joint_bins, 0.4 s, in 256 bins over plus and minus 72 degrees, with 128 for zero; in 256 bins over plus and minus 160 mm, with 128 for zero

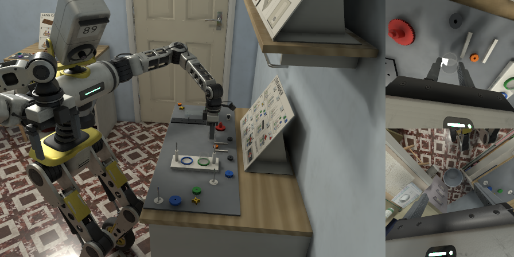R joints -3 116 36 124 -50 100 -134, 278 -292 1080, 0 0 -100, 0 100 0, 110. L joints 106 71 -124 101 -89 70 52, 409 388 802, 0 0 -100, 41 -91 0, 39. Torso joints 334. Base. Camera 922 -746 1539, -41 76 -50, 87 49 2

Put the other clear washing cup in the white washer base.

128 128 128 128 128 128 128 255 131 128 131 132 129 133 132 71 128 128 128 128
